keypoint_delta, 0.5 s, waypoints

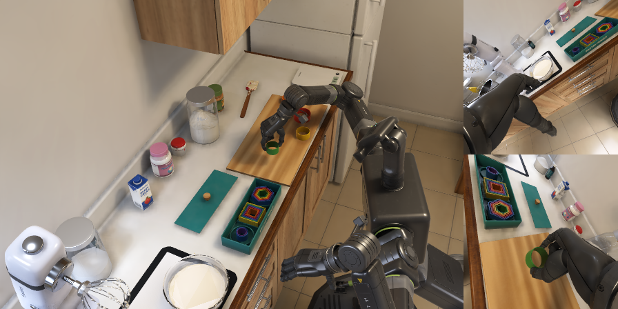R 81 1226 1332, 1 100 0, -94 1 -34, 30, tips 15 15 124, 15 75 125, 7 45 63, -10 42 56, -22 42 51. L 133 1047 640, 0 100 0, 90 0 -43, 96, tips 15 12 123, 21 -106 124, 4 -106 125, -13 -107 122, -28 -104 102. Base. Camera 1331, -4 69 73, 100 6 0

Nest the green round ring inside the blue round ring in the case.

R453499364481501493510500503t500516498i501486498m500500500r500502499l500500500 L500500499499500501499500501 B500500500
